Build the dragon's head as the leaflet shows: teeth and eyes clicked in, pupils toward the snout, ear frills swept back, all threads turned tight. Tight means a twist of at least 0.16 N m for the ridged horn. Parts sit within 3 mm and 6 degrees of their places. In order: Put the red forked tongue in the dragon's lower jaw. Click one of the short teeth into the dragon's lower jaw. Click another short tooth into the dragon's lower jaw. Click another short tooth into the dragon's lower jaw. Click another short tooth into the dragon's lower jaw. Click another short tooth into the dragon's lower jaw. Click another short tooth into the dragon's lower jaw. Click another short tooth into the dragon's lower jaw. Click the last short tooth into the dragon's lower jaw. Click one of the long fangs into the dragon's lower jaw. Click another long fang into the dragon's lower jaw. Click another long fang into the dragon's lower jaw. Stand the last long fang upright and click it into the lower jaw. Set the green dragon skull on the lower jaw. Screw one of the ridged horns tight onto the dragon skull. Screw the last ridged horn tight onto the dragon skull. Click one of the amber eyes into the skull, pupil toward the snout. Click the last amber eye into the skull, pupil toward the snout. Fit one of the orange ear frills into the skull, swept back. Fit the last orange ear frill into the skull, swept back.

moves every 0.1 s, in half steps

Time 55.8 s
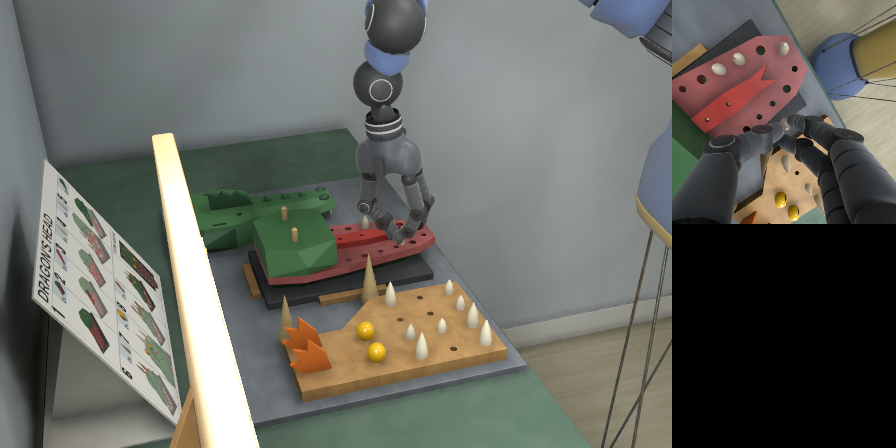C529 R520669555513599500592488462000t500488676i515513678m485504676e536539650

R489504544503494501500t500506498i500491497m500499500
R496514524t500505498i500492497m500501500
R500520507t500502499i500494498m500503501
R502514499
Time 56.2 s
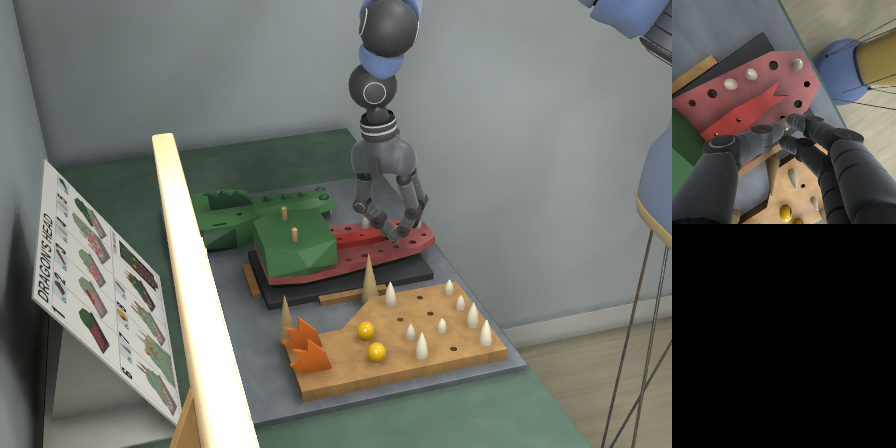C529 R518673559512599501593489464000t500487676i515513678m485505676e536541654

hold
hold
hold
R503502498
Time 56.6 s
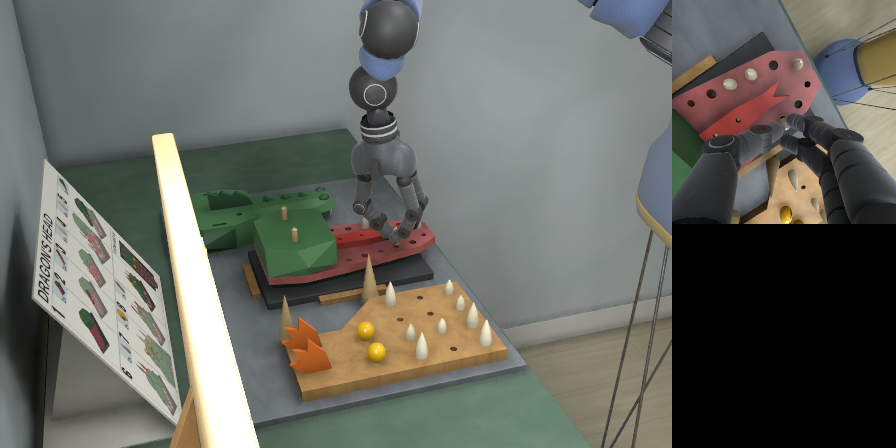C529 R518673559512599501593489464000t500487676i515513678m485506676e536541654

R503506498
R502506499
R502506499
R503506498
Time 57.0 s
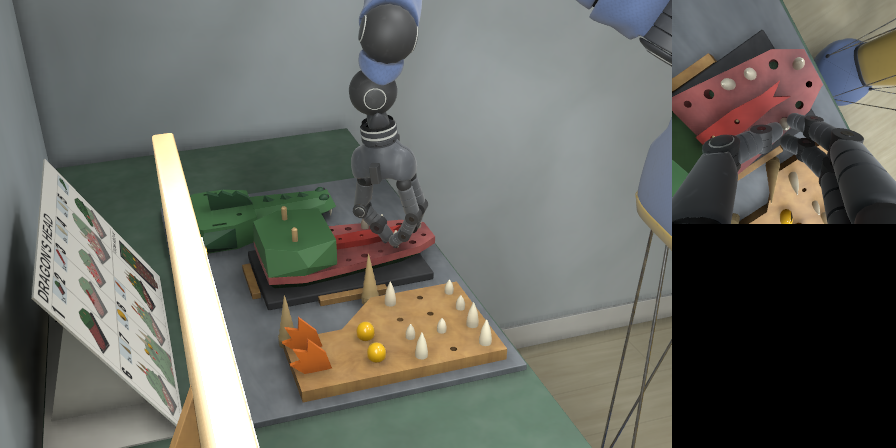C529 R518675559512599501592489464000t500487676i515513678m485506676e535542654

R503504498
hold
R502498499
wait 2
R502500499
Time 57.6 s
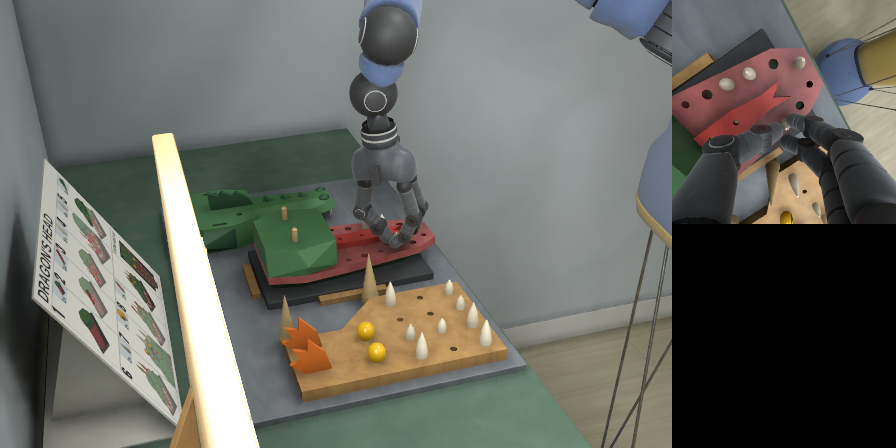C529 R518675559512599501593489464000t500487676i515513678m485506676e535543654

R502504499
R503508498
R503508498
R503508498
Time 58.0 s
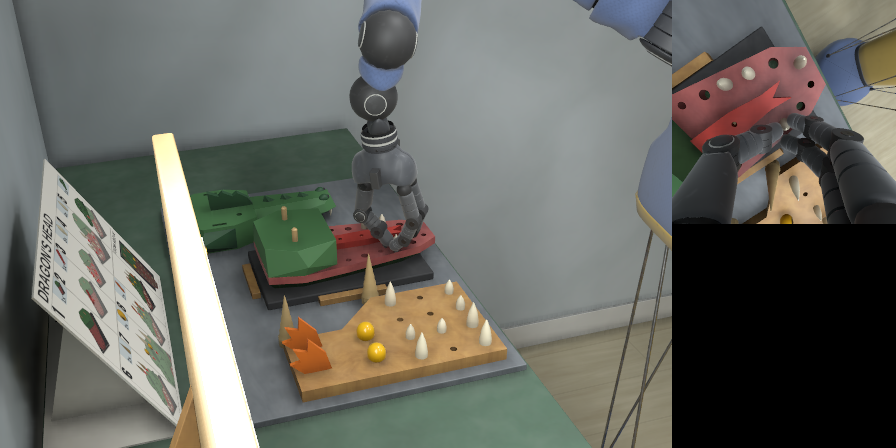C529 R518677559512599501592489464000t500487676i515513678m485506676e534544653

R502510499t500504499
R502512499t500505499i500493498m500499500
R503514498t500505498m500498499
R503516498t500507497m500497499
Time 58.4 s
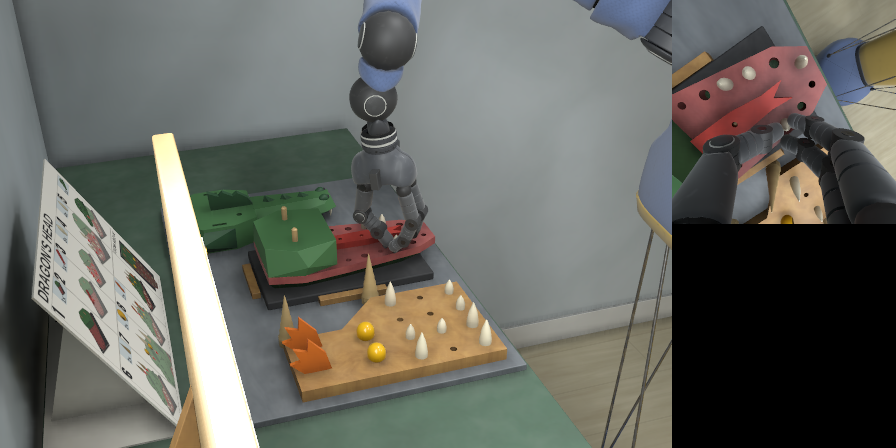C529 R518677559512599501592489464000t500488675i515514678m485506676e534545653

Ri500491497
R503496498t500507498
R503496498i500490497
hold
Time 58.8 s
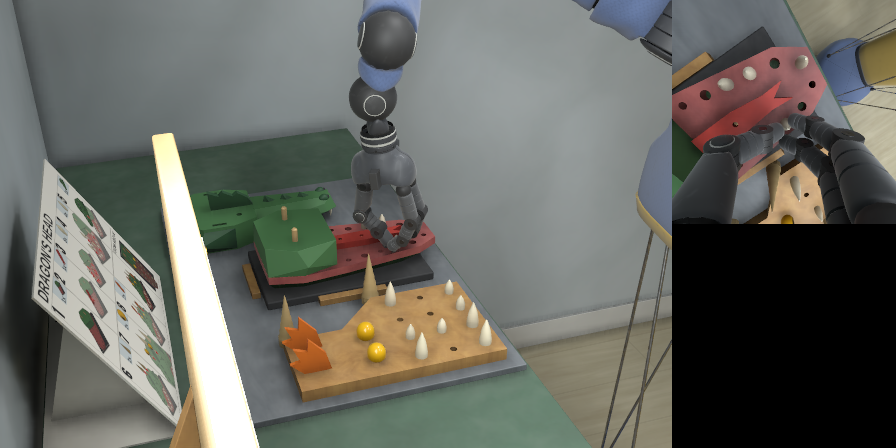C529 R518677560512599501592489464000t500489675i515514678m485504676e534545653

hold
hold
hold
R505486497t500504498i500495498
R504472495t500501500i500499500m500499500
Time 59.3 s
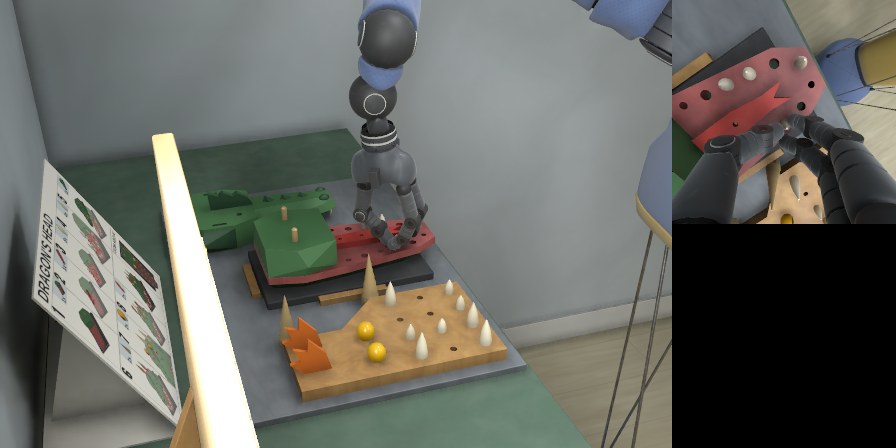C529 R518676559512599501592489464000t500489676i515513678m485504676e534544654

R507466484t500499500i500502500m500502500
R510470471500502500500t500496500i500505500m500504500
R515482444500506500500t500489500i500511500m500514501e488494461
R521494422500508500500t500490501i500508500m500515502e478500441
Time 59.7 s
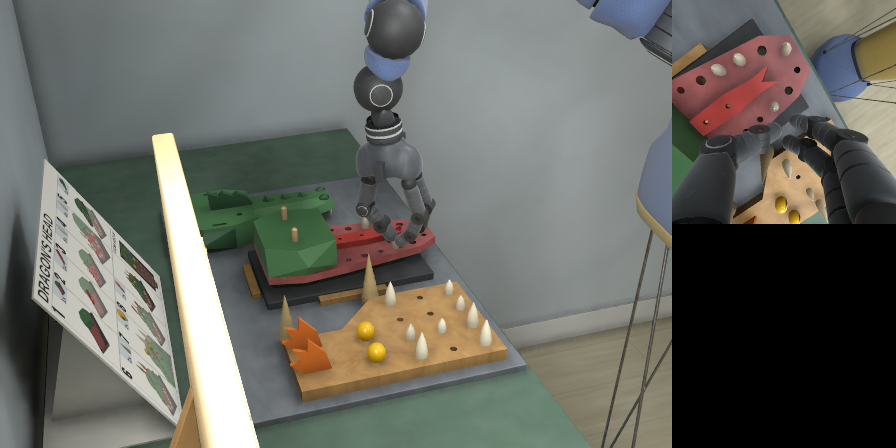C529 R520671551512599501591489461010t500483675i515519678m485512676e534541650

R528498406500510500500t500492501i500505500e472506426
R529498401500512500500m500507501e473508423
R528498399500514500500m500503501e474510422
R528498399500514500500e476514421
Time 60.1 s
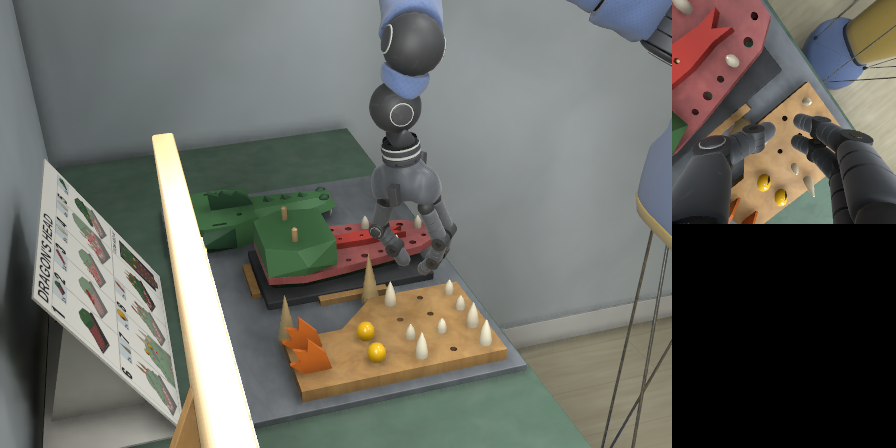C529 R526671530512599500588489453021t500477676i515522678m485521678e529542632

R529498401498512501500e479514422
R529502404498512501500e483512424
R524512416497510499500
R520526432499506498500
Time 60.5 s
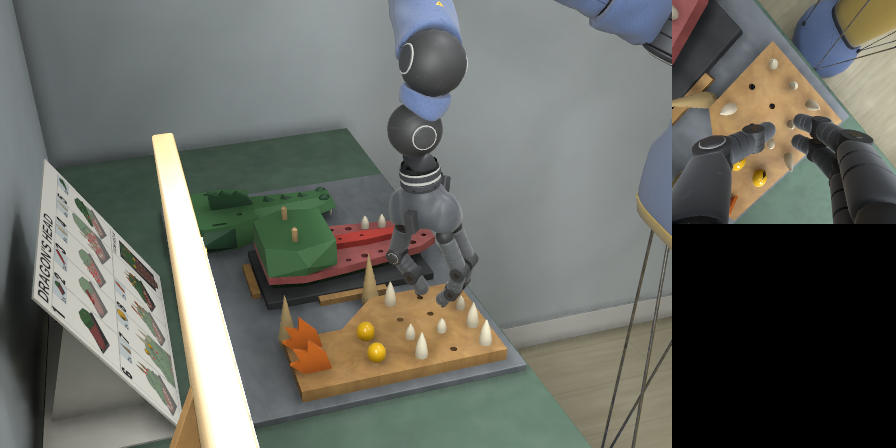C529 R531673512513599499584489446022t500477676i515522678m485521678e525544615

R513538455498504501500
R509548476498502501500
R505544492
R503532498
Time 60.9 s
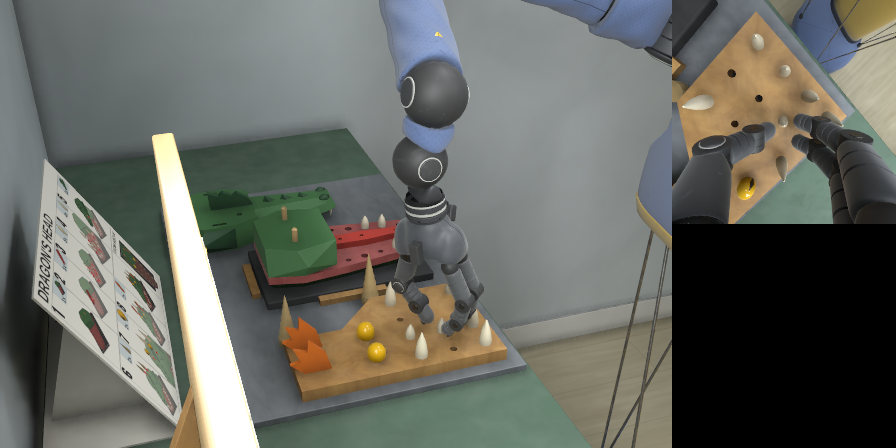C529 R532683507513599499583489445022t500477676i515522678m485521678e522551608

R502514499e496508498
hold
hold
hold
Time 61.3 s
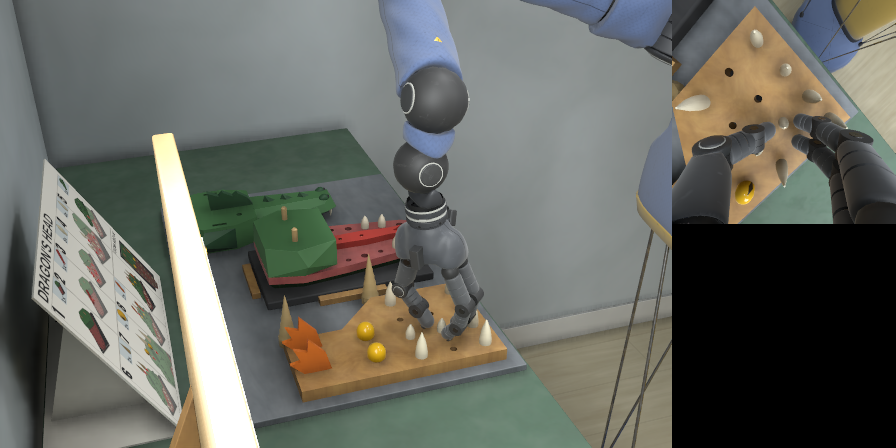C529 R533684507512599498583489445022t500477676i515522678m485521678e521552607

R499500498t500504500i500496500m500496500
R499502498i500495500m500495500
Rt500505500m500495500
R502500499t500505500i500495500m500495500
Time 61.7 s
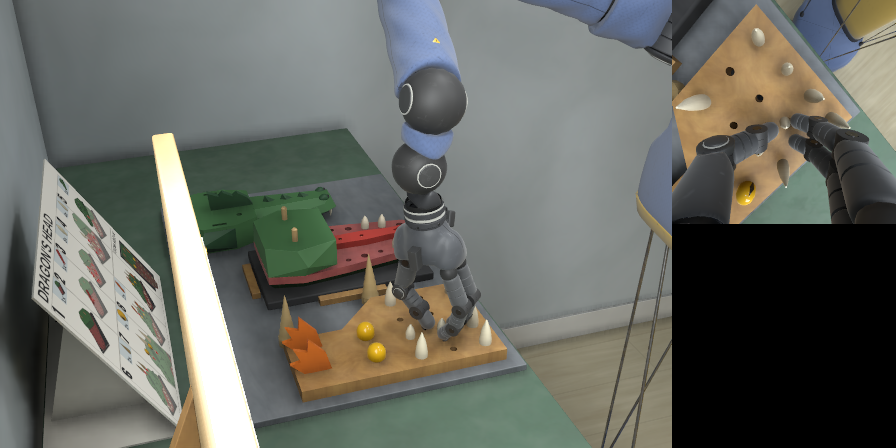C529 R532684507512599498583489445013t500482676i515517678m485517678e521552607

Ri500495500m500495500
R502500499t500499500i500495500m500495500
Rt500498500i500495500m500495500
Ri500500499m500494500
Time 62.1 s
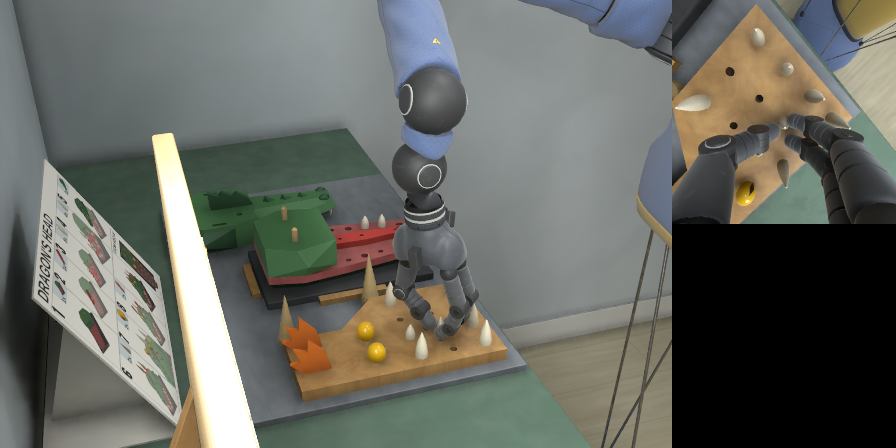C529 R532684507512599498583489445006t500483676i515513678m485511678e521552608

Rt500499501i500499500m500498500
Rt500503499i500497498m500498498
Rt500507498i500494498m500497498
Rt500509496i500492497m500495497
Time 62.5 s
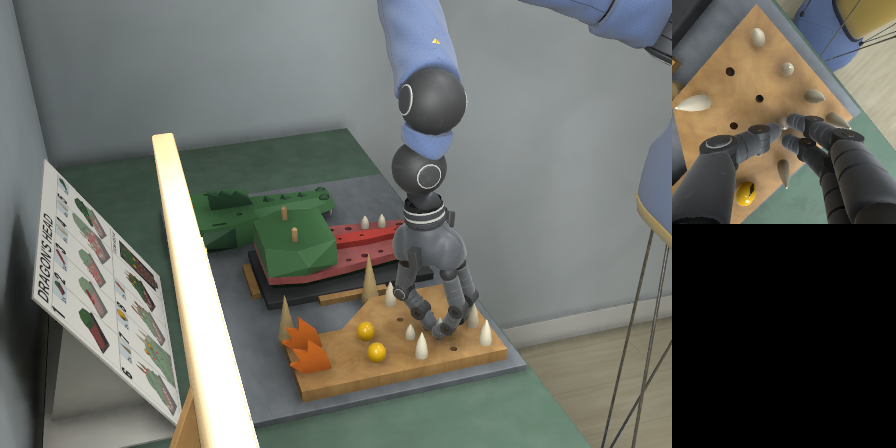C529 R532685507512599498583489445002t500486676i515513678m485507677e521552608

Rt500507497
Rt500503499i500494498m500499500
R503494498t500500501i500495499m500502501
R503490498
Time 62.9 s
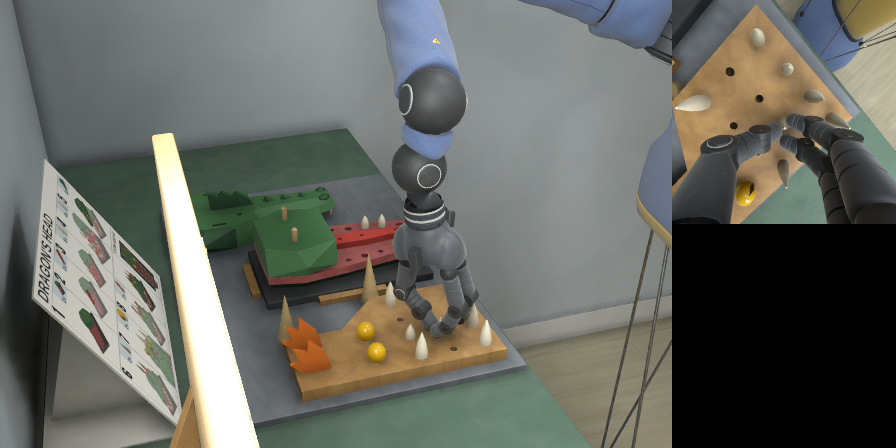C529 R532684507512599498583489445001t500485676i515512678m485506676e521552608

R502484499t500502500
R502476499t500503499
R501460502
R498448508
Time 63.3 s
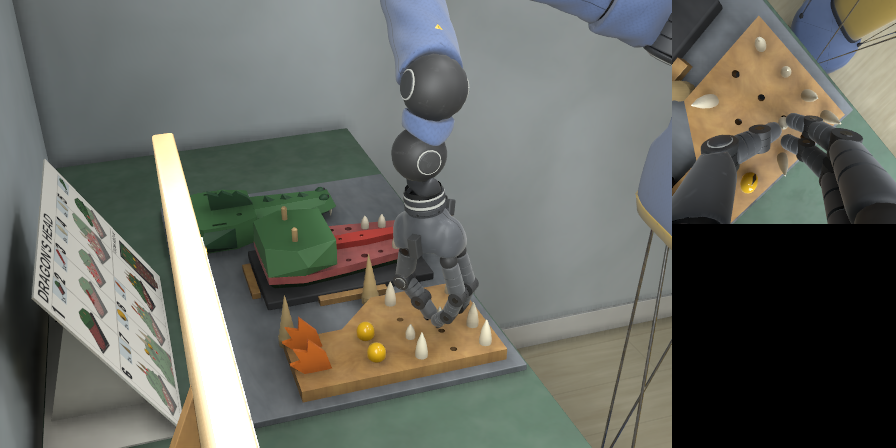C529 R532678508512599498583489445002t500485676i515512678m485507676e522550609

R491446524
R484452543e517470548
R472466566e518476566
R466480583e517488579
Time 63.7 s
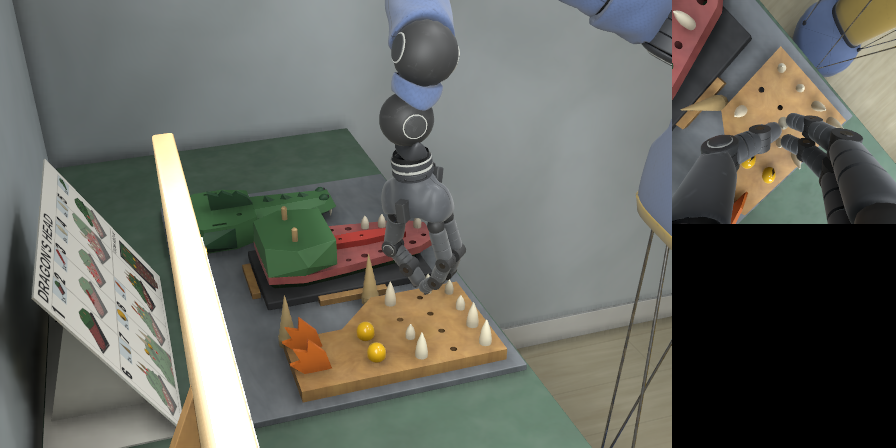C529 R527670519512599498583489445002t500485676i515512678m485507676e526543620

R462490593e516496586
R462496595e516500586
R460496594e519502582
R460496594t500504499e520502577
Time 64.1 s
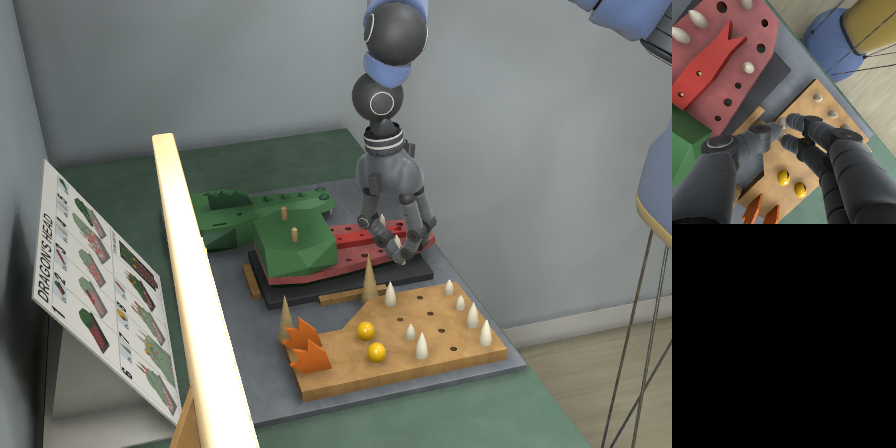C529 R518669539512599497583488446002t500485676i515512678m485507676e530542638

R464498584e520504568
R471500573e518504557
R478500557
R484502543
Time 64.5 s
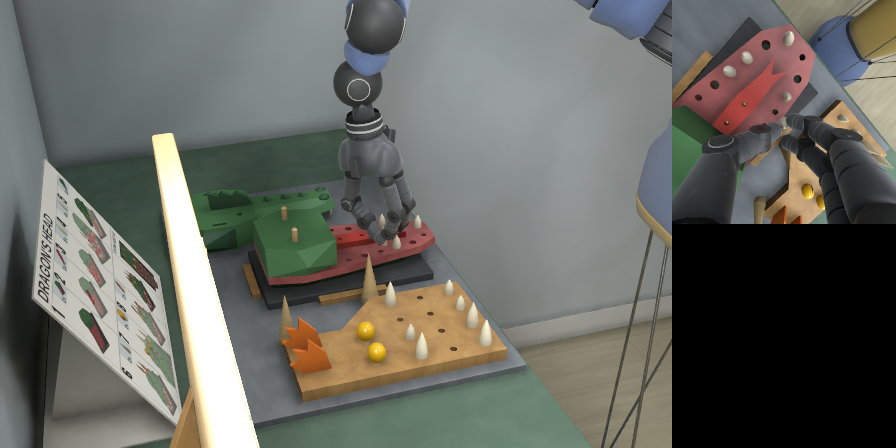C529 R512669554512599498583488446001t500486677i515512678m485507676e534543651

R492512521
R497520507
R502516499
hold
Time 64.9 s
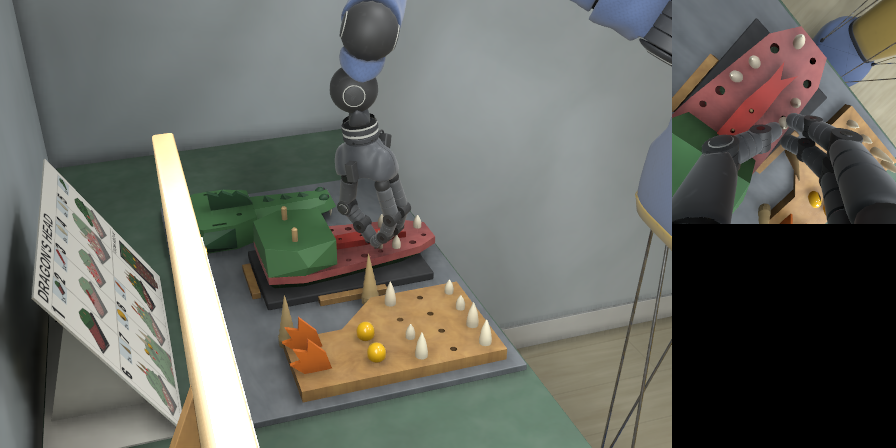C529 R511673556512599498583489445001t500486677i515512678m485507676e534545653

hold
hold
hold
R501500497
R502504496
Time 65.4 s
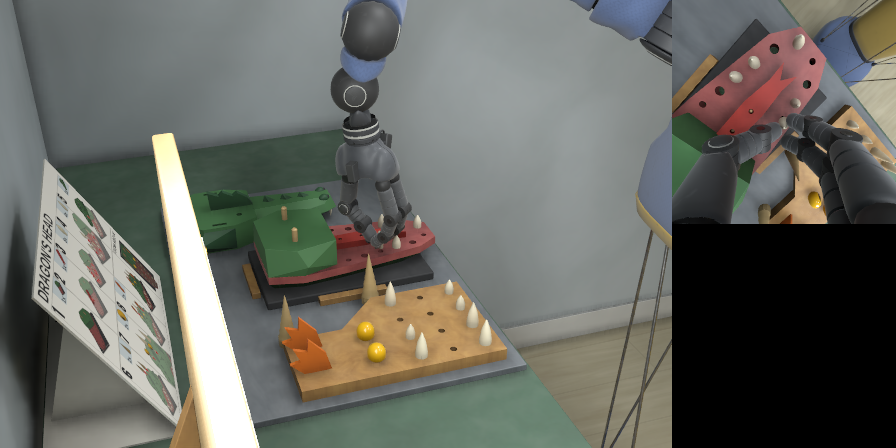C529 R511673556512599498583489445001t500486677i515512678m485507676e534545653

R502506496
R503506498
R502506499
R502504499
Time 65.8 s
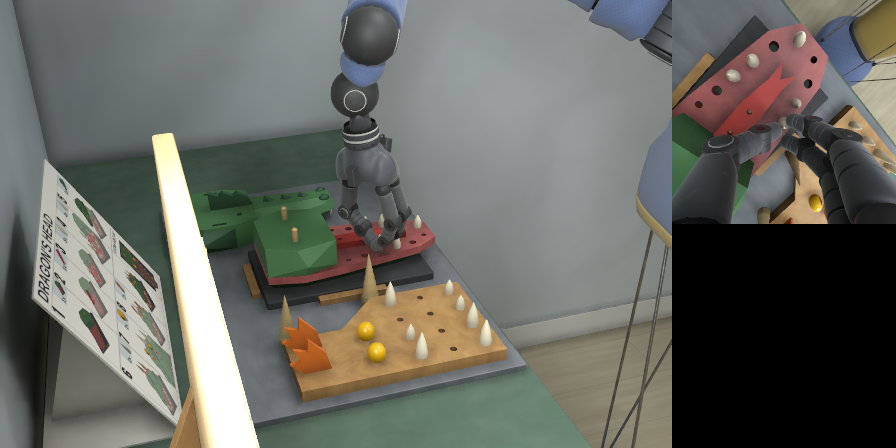C529 R511675556512599498583489445001t500486677i515512678m485507676e533546653

hold
hold
R503498498
hold
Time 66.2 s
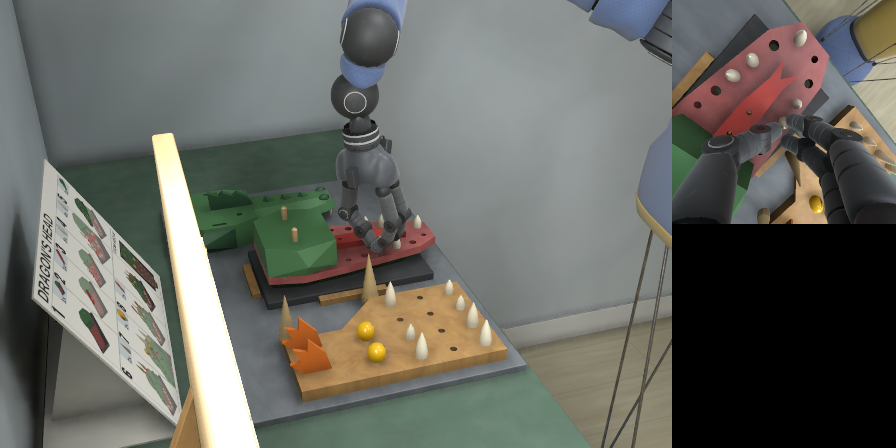C529 R511675556512599498583489445001t500486677i515512678m485507676e533547653

hold
hold
R502500499
R502504499
R502508499
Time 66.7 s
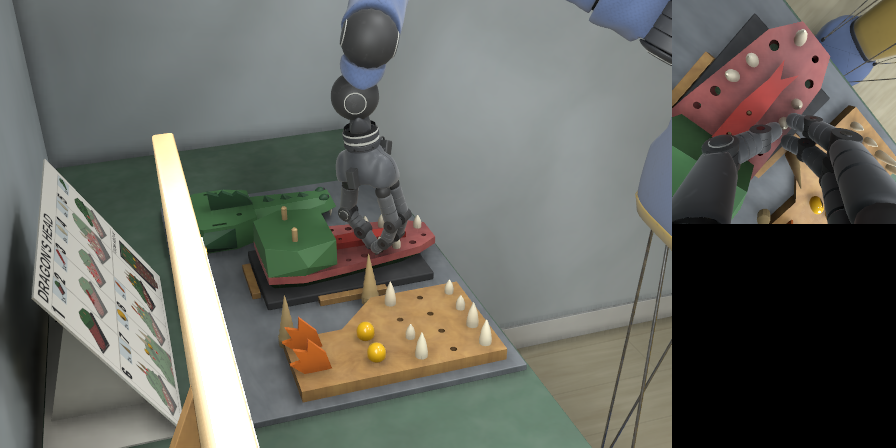C529 R511676556512599498583489445001t500486677i515512678m485507676e533547653

R501508497
R502508499
R502510499t500503498i500493498m500499500e497504499
R502512499t500503498m500498500
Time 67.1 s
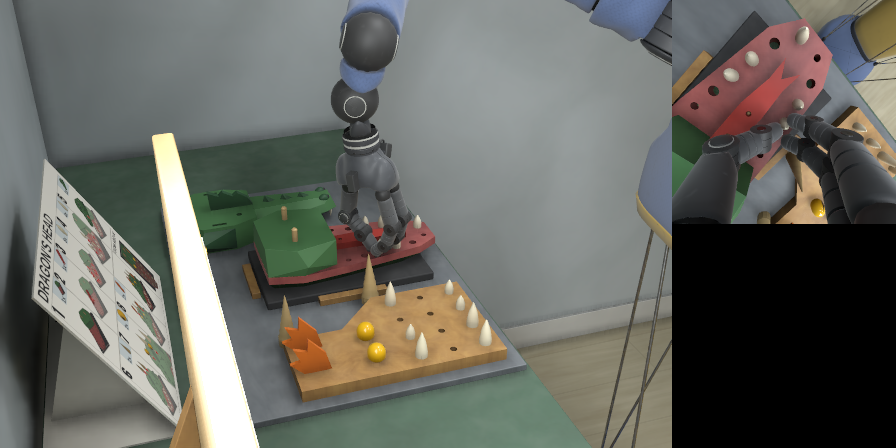C529 R511677556512599498583489445000t500487676i515513678m485507676e532547652

R503514498t500504498i500491497m500497499
Rt500505498
Rt500506498m500497499
Rt500506498i500490497
hold
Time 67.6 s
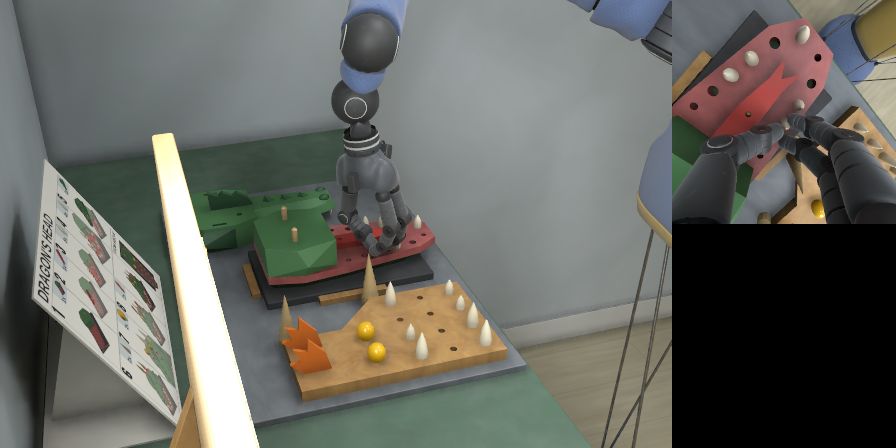C529 R511678556512599498583489445000t500488674i515513678m485503676e532547652

hold
R503498498t500503499i500495499
R503486498t500500501i500499500m500501500
R509476492500496500500t500499500i500502500m500502500
R522470482500490500500t500497499i500503499m500504500
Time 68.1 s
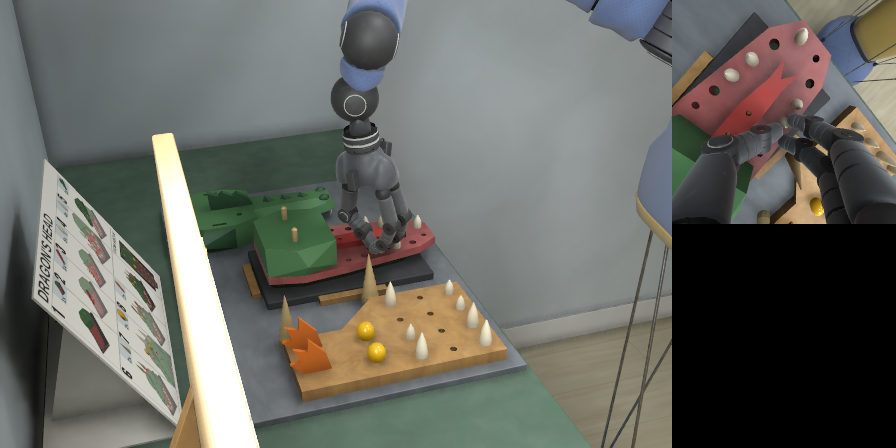C529 R511676556512599498584489446000t500487675i515513678m485504676e533546652

R540478466500478500500t500496499i500505500m500505500
R558490453500466500500t500492500i500507500m500513501
R569498444500454500500t500494500m500513502e488482442
R570500442500448500500t500496501i500504500m500512502e489478432
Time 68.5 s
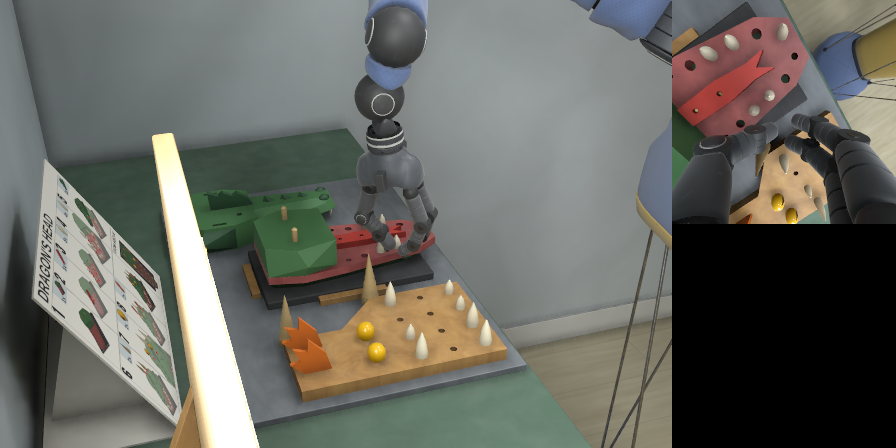C529 R522673547512599501594489467015t500479675i515520678m485514676e532542643

R569500444502448499500t500498501e490480429
R568500446501450497500t500500501e489486432
R560506452499458498500m500502501e489494439
R548518460499470498500
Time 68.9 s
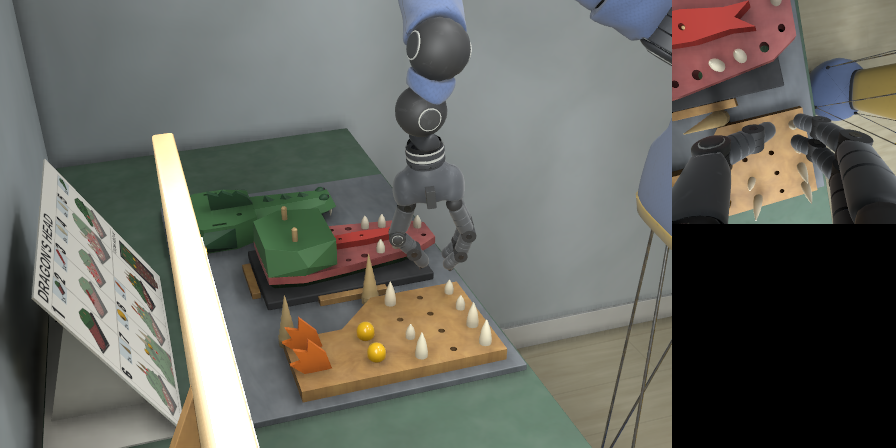C529 R535674536511599506599489502021t500477676i515522678m485521678e530538628

R531532474499482498500
R518540487500490500500
R509538495
R503528498
